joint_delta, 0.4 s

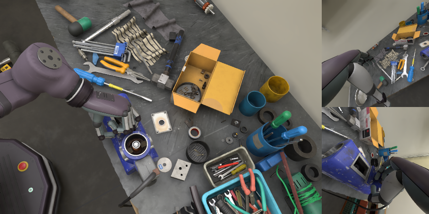R joints -22 30 -2 104 -79 63 64, 650 -206 112, -12 -56 -82, 98 -20 0, 7, tips 16 25 122, 16 59 123, 7 35 80, -9 32 70, -22 32 63. L joints -20 11 6 82 -36 63 29, 611 174 333, 0 0 -100, -100 0 0, 114, tips 15 24 137, 21 -109 141, 4 -109 140, -13 -110 136, -28 -111 118. Torso joints 278. Camera 622 -392 690, 26 33 -91, 87 -49 7

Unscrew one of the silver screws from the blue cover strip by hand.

R500507496507490497513493t500503500i501491500m500500499r500500500l500500499
